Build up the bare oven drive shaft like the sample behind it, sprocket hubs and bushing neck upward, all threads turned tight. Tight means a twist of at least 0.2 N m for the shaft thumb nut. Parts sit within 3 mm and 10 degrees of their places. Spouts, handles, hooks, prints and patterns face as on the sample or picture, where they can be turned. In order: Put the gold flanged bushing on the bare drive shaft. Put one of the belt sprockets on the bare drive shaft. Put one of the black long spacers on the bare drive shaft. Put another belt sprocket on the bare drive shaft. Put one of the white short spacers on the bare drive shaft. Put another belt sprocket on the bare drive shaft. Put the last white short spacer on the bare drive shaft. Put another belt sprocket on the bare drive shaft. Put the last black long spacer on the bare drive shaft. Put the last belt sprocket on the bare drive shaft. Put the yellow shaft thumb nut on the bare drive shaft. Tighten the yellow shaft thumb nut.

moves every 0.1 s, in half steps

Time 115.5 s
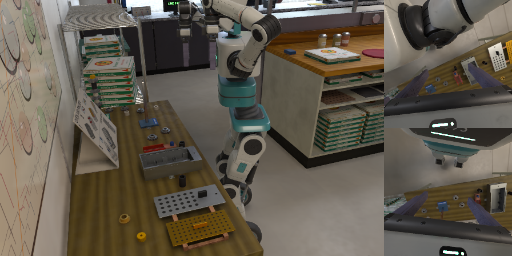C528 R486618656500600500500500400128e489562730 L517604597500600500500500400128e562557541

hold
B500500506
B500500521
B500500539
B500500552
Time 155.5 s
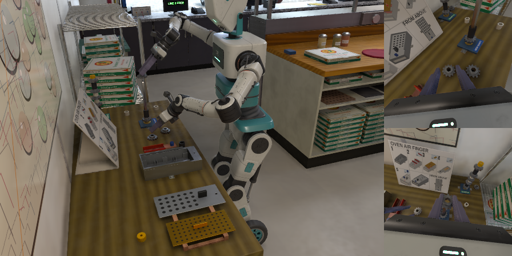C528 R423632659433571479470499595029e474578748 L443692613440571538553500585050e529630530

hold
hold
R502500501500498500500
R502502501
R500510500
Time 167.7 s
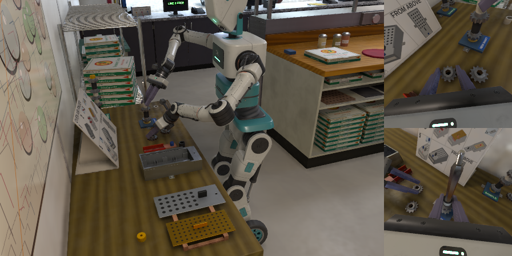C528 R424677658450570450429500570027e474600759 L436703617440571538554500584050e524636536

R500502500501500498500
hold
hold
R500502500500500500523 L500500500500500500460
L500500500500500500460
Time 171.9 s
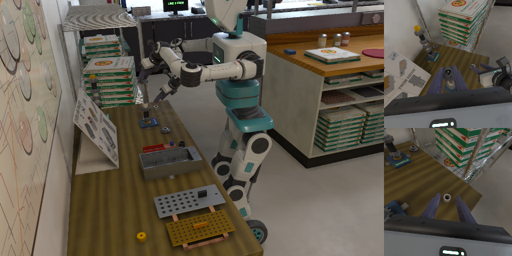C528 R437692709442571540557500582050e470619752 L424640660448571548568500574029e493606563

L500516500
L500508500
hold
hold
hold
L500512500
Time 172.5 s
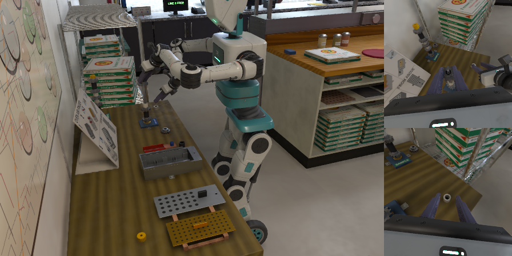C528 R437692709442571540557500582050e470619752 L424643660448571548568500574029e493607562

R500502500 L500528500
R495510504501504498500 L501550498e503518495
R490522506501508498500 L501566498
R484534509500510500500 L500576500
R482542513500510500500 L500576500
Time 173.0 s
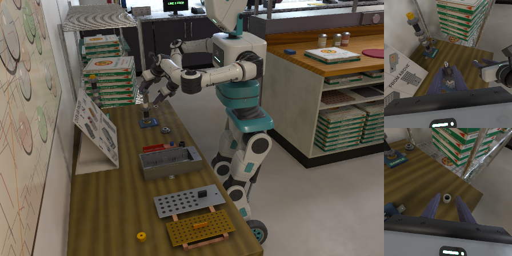C528 R434697711445571544562500578050e470622750 L424659660448571548568500573029e494616562

R482540513500510500500 L500564500
R485532510 L501548498
R488524509499502502500 L501534498
R491518509 L500524500
R495510504 L500512500
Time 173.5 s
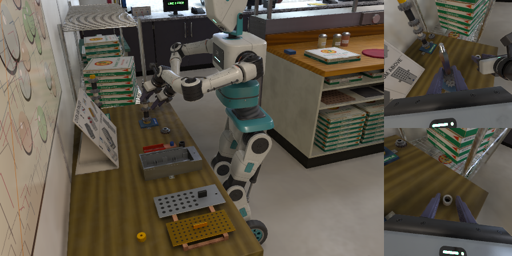C528 R431705713446571546565500576050e470625750 L424670660448571548568500574029e494621562

hold
hold
hold
R500500500500500500460 L503502499500500500521
R500500500500500500460
R500500500500500500460 L500502500
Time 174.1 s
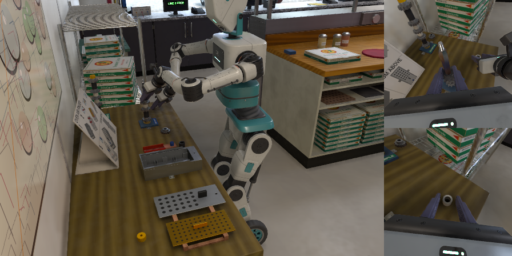C528 R431705713446571546565500576046e470625750 L424670660448571548568500574037e494621562

hold
R500500500500500500465
hold
R500492500 L506498494
R498478499e496482498 L518496485
R499456497 L535490469
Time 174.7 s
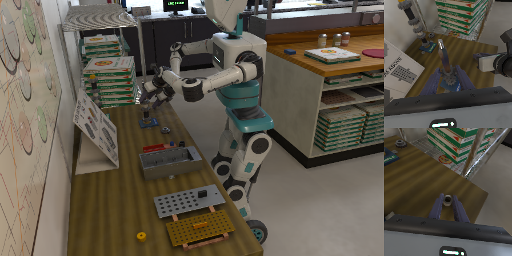C528 R431703713446571546565500576029e470623750 L425670659448571548568500574050e495621560

R498434495500496500500 L556486451
R497418485501484498500 L568494437500506500500
R493408471501470498500 L574510431500516500500e566496420
R489406458502458501500 L566532438499526497500e566496429
R488406446502446501500 L552550451499532497500e556498447
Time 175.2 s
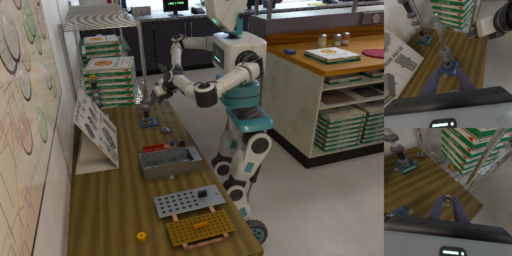C528 R429681707438571534548500588029e472612756 L442671643453571553575500566050e510620541

R488406439500438500500 L541560458500536500500e548508462
R489406437498436499500 L538562459500538500500
R491408438500436500500 L537560461500538500500
R491408438500436500500e546462545 L534558462500536500500
R493408437500436500500e544466540 L529548468500530500500
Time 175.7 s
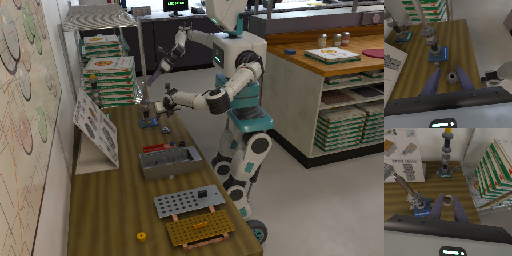C528 R426655690430571494490499600029e483599769 L453687632474571566593500537050e521624533

R496406436500436500500e539472533 L521532477500522500500
R496410432500438500500 L513518489498512499500
R496418425498438499500 L505508496
R494444415497446501500 L500502500499502502500
R493476408499460502500
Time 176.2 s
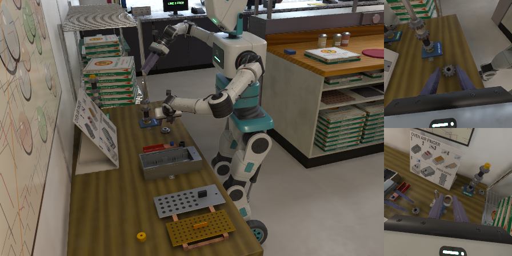C528 R425633671444571457439500579029e486593771 L456692629481571568596500527050e522627533

R494500419501476503500 L500500500500500500500
R497508443500486500500
R498506470e486494483 L500500500
R499504490500498500500
hold
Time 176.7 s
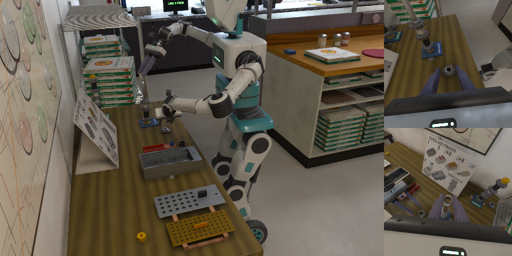C528 R424634657450571450429500570029e479591763 L456692629481571568596500527050e522627533

hold
hold
hold
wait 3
R502514501
R502526501497500501500
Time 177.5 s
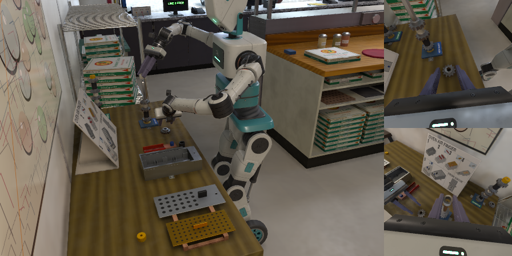C528 R424636657450571450429500571029e479591763 L456692628481571568596500527050e522627533

R500532500
R500532500500498500500
R500532500
R500530500 L500502500
R500536500 L499508506
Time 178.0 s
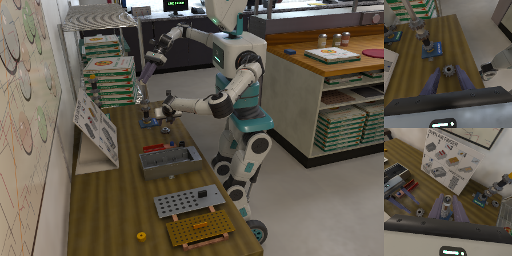C528 R424644657450571449429500570029e479596764 L455692629481571568596500527050e522627533

R500548500 L498518512
R500564500e496522500 L494530519
R502574501e495528497 L492538523
R502570501e494528494 L493534521
R500556500e495524497 L496526516
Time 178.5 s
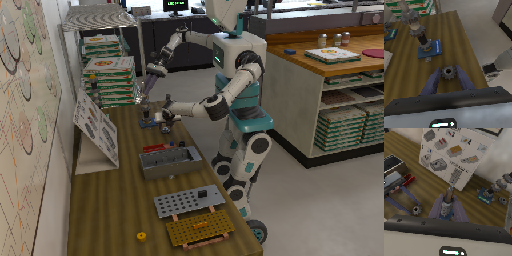C528 R424662658450571450429500570029e477602763 L454700634481571568596500527050e519631537

R500540500e496516495 L497520514
R500526500 L497518510
R500514500 L499512506
hold
hold
hold
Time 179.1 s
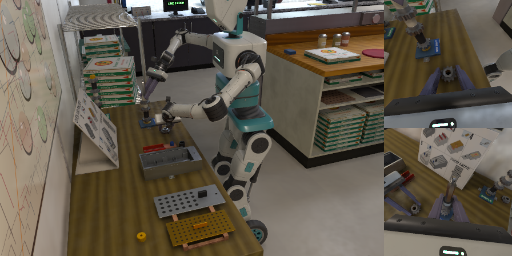C528 R424666658450570449429500570029e477605763 L454703636481571568596500527050e517633539

R500502500500500500521 L498498499500500500460
L498498499500500500460
L500500500500500500460
L500500500500500500460
hold
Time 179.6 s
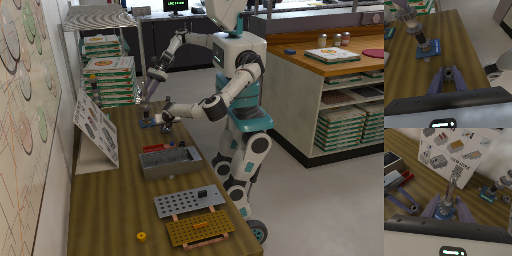C528 R424667658450570449429500570050e477605763 L454703636481571568596500527029e517633539

hold
R506498506 L500494500
R514496517 L500482500
R529490534 L500458500500498500500
R548486554 L497436501
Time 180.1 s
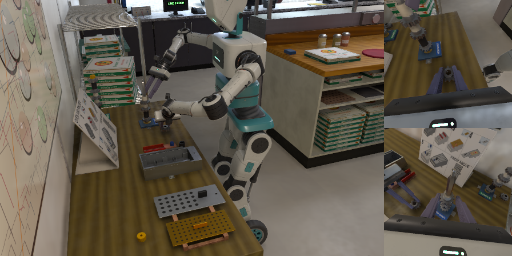C528 R429665663450570449429500570050e480605767 L453697636480571568596500528029e517631538

R559474567500502500500 L494418506500496500500
R555456571 L489410512500490500500
R539436567501504498500 L481404515502484501500
R517418557501508498500 L476404519503480499500e484446500
R503408549501510498500 L471404523501478498500
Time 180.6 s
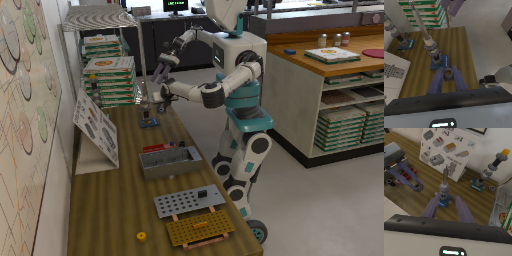C528 R439649680448570452432500574050e499604782 L449672639471571565591500541029e515618536

R497402548500510500500 L470404525500476500500
R495402547500508500500 L470402525502476501500
R497408544500508500500 L471402523502476501500
R497426535500508500500 L472402521500476500500
R498448524 L472404521500476500500
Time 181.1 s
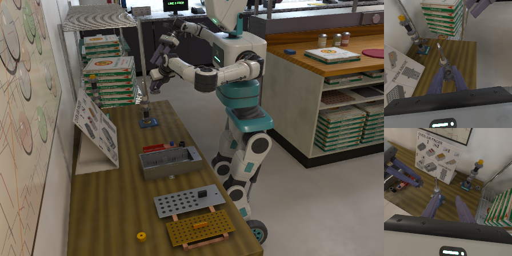C528 R439625692444570456438500578050e507601786 L440643646456571555579500562029e507601544

R499472515 L465410527500476500500e473438538
R499488506 L456420535502476501500
L447442544502480501500
L438476551500486500500
R498502499 L444500545500492500500
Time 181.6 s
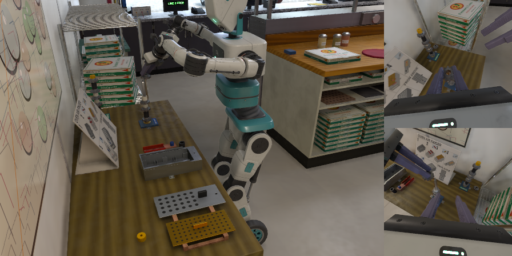C528 R438624692444570456438500579050e507601786 L428631657449571548568500573029e498592557

L459506533
L477504517501498503500
hold
hold
hold
hold
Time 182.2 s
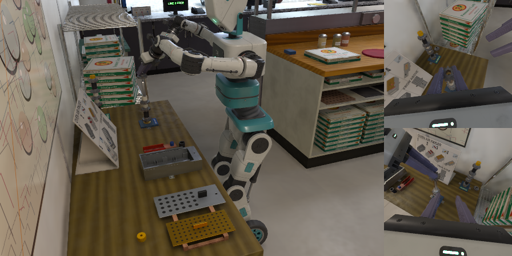C528 R438624692444570456438500578050e507601786 L424632660447571547567500574029e495592563

L500510500
L500520500
L500528500
L500530500
L500528500
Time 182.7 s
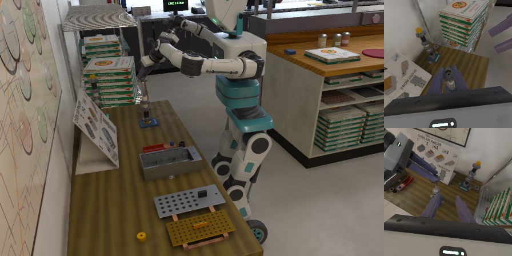C528 R438624692444570456438500578050e507601786 L423638660448571547567500574029e494595562

L500524500
L501520498
L501516498
L500508500
hold
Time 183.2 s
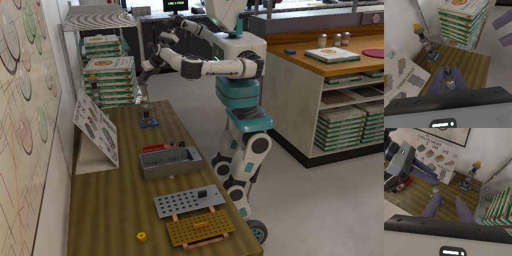C528 R438624692444570456438500578050e507601786 L424643660448571547567500574029e494597562

hold
L500510500
L500524500
L500546500e499516497
L500558500
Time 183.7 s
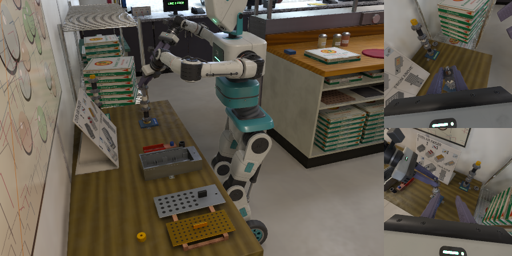C528 R438624692444570456438500578050e507601786 L423652660447571547567500574029e494601562

L501556498
L501544498
L500530500
L500522500
hold
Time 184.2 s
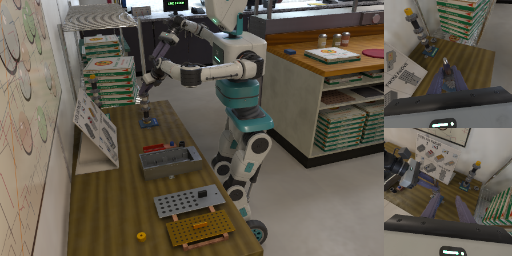C528 R438624692444570456438500578050e507601786 L423659660447570548567500574029e493605562

hold
L500504500501500498500
hold
hold
L500504500500500500521
hold
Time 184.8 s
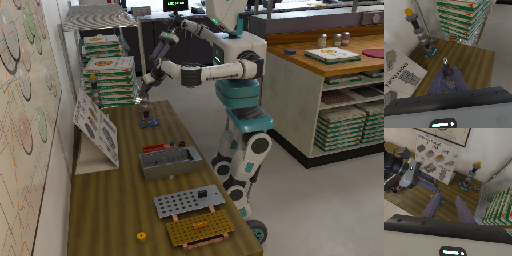C528 R438624692444570456438500578050e507601786 L423659660447570548567500574029e493606562

hold
hold
L503500499
L508498493
L519496483
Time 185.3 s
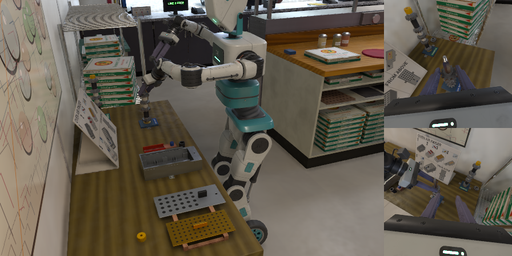C528 R438624692444570456438500578050e507601786 L425659659448570548567500574050e494606561

L535490469
L549486456
L556486451e540486444
L555488453e541482450
Re502496501 L541490466e534490464
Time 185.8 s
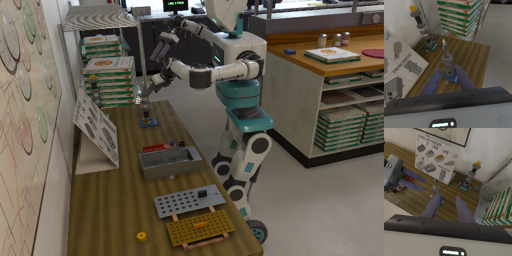C528 R438624692444570456438500578050e507601786 L438656647447570548567500574050e503603548

L525496479
L510496490
L504502497
hold
hold
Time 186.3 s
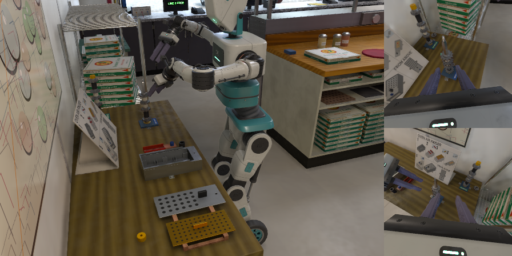C528 R438624692444570456438500578050e508600786 L440656646448570548567500574050e505603545

B500500501
B500500509
B500500524
R499500497 L499500497 B500500541
L500500496 B500500555
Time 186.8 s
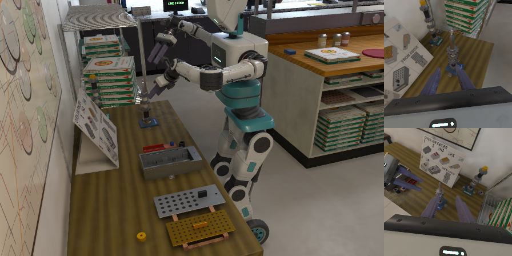C528 R435624678449570450430500571050e494600779 L442656632443571542558500581050e519603539

B500500563
R501500498 B500500566
L500500500500498500500 B500500564
B500500557
B500500546
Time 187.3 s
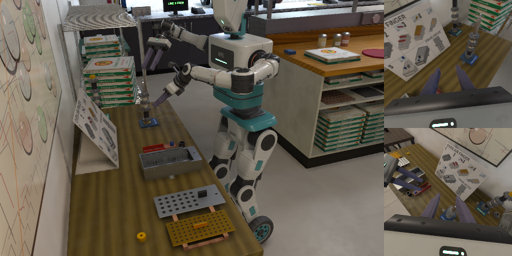C528 R434624651461570441416500555050e472600763 L450656607435570528540500592050e542603533

B500500531
B500500514
R500500504 L498500504
hold
L499500502500502500500
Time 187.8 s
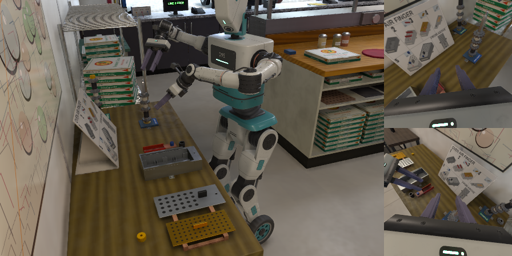C528 R434624646463570439414500552050e466600758 L452656603434570526537500593050e549603532

hold
hold
hold
R500500513500504500500 L509510496500498500500
R500500530501510498500 L520524488498496499500
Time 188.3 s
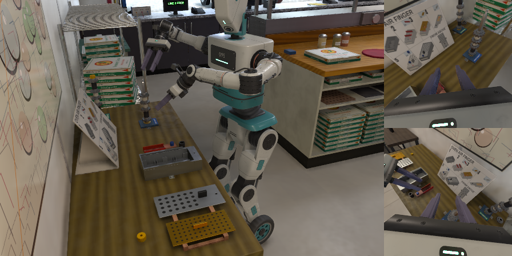C528 R434624648462570440415500553050e467601759 L453657602434571526536500593050e550604531

R499500556501518498500 L539542478498494499500
R497500580500524500500 L553558470500490500500
R497498597500530500500 L563570464500488500500
R498500604502532501500 L566574463500488500500
R497502606502534501500 L567576461500488500500e569542485
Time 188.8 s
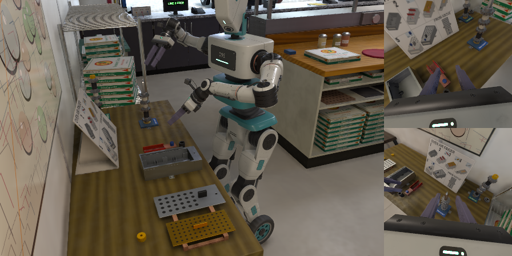C528 R434624672448570451431500573050e480610769 L469674593432571519527500596050e563614526

R497500606501534498500 L567574461500486500500e569538490
R496498607501534498500 L565572465501488498500
R495498609501534498500e553548515 L559566466501490498500
R495498609501532498500 L544548474498492499500
R499502606503532499500 L526532485498494499500
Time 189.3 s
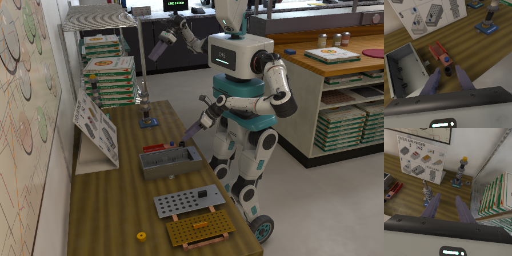C528 R434623701436571469457501590050e497623775 L483691585430571512517500598050e581623525

R501504603503532499500 L511516492
R502502592502530501500e543528501
R502500567502522501500e528520499 L500500500500500500500
R500500541500514500500e514512499
R498500520
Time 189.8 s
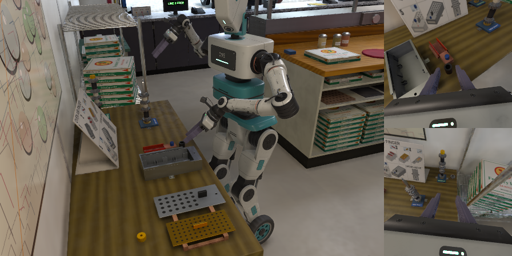C528 R435624719431570483476501597050e508630776 L484692584430571511516500599050e583624525

hold
hold
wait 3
R501500498
hold
R501500498
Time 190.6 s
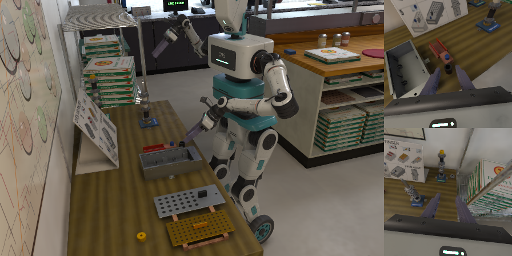C528 R435624719431571483476500597050e508630776 L484692584430571511516500599050e582624525

hold
hold
L493510501500496500500
L487522502500492500500
L480534503500490500500
L477540504500488500500e489568521
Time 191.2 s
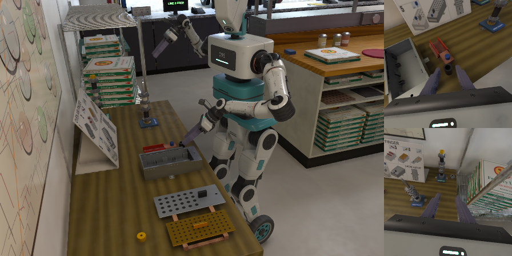C528 R435624719431571483476500597050e508630776 L482696584430571508512500599050e579629526

L478538502500490500500e508588532
L484532500500494500500e521586537
L487524500e519566531
L488518500e513544523
L494508499
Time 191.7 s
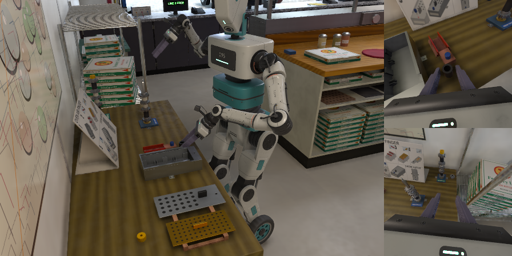C528 R435624719431571483476500597050e508630776 L477704585430571505507500600050e582648534

L497502501
L500500500
hold
L500500500500498500460
L500500500500498500460
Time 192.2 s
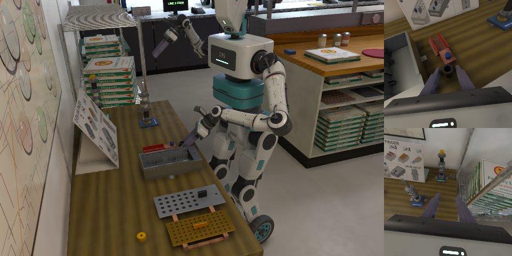C528 R435624719431571483476500597050e508630776 L477705585430571504506500600050e582648534

L500500500500500500460
L500500500
L500500500500500500460
L500500500500500500473
L500498500
L500486500
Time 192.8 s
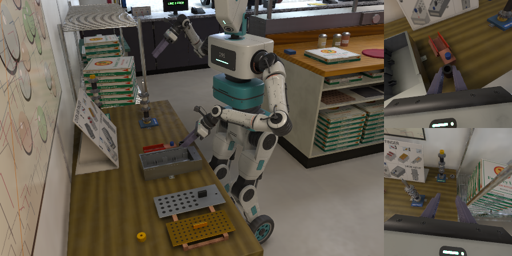C528 R435624719431571483476500597050e508630776 L477704585430571504506500600027e582649534

L499468502
L497444505
L491424513500504500500
L477416530500510500500e454472489
L463418548500516500500e433472493
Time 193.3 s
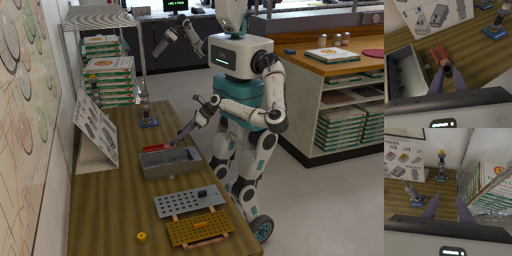C528 R435623719431570483476500597050e508630776 L474689588430571507510500600027e576644532

L453424561500520500500e419476502
L448428570500522500500e413478509
L446430573502524501500e412474516
L447432572502524501500
L447432572499524502500
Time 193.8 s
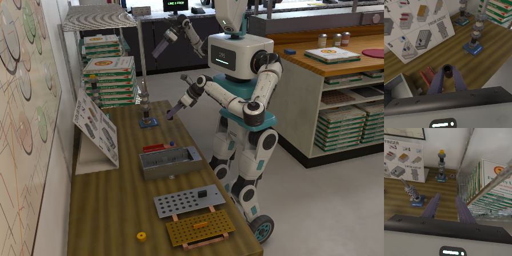C528 R435624719431571483476500597050e508630776 L461669607433571521530500595027e553636536

L447430572499522502500
L447430572502522501500
L447430572502524501500
L450432571500524500500
L450430571500522500500
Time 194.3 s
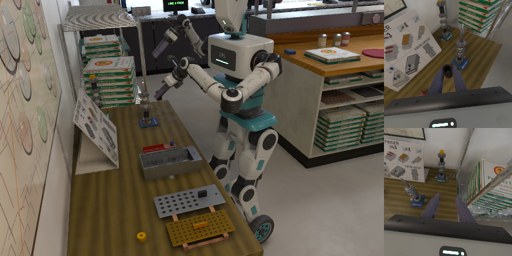C528 R435624719431571483476500597050e508630776 L446648629440571537552500585027e528623549

L450430571501522503500
L447432572501522503500
L446440573502522501500
L444450577502520501500
L442474578501516503500
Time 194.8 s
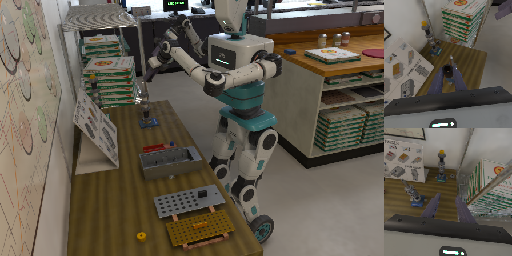C528 R435624719431571483476500597050e508630776 L433633647448571548567499574027e516614564

L444496577499512502500
L458508557499508502500
L472508535501504503500
L486506513
hold
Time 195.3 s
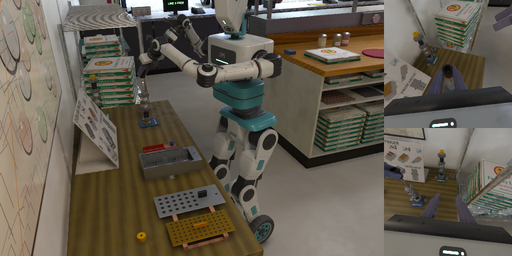C528 R435624719431571483476500597050e508630776 L424633661451570552573500569027e510611579

hold
hold
L498510499498500499500
L498520499
L500528500
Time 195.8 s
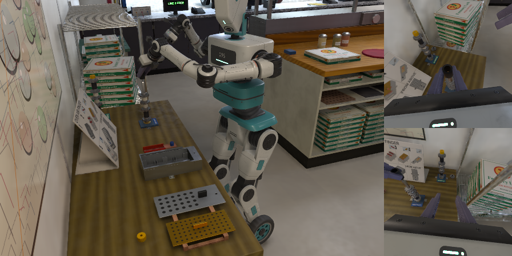C528 R435624719431571483476500597050e508630776 L424636661451571551573500569027e510612579

L501530498
L501528498
L500524500
L499520502
L500518500
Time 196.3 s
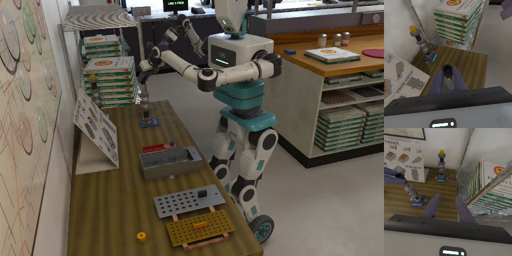C528 R435624719431571483476500597050e508630776 L424643661451571551572500569027e510616578

hold
hold
hold
L500514500
L500530500
